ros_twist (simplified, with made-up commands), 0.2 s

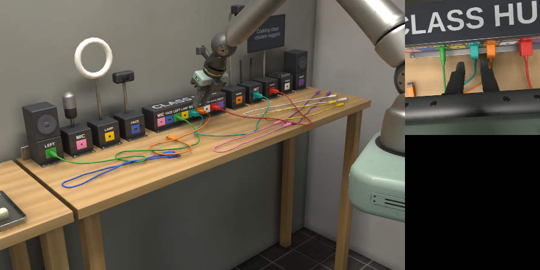R 696 -117 75, 46 -9 -88, -29 -96 -5, 24. Camera -73 1084 497, 50 -79 -35, -85 -53 -3

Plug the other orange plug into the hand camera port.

twist: {linear: {x: -0.003, y: 0.211, z: 0.016}, angular: {x: -0.07, y: 0.01, z: 0.12}}
gripper: {position: 0.024}
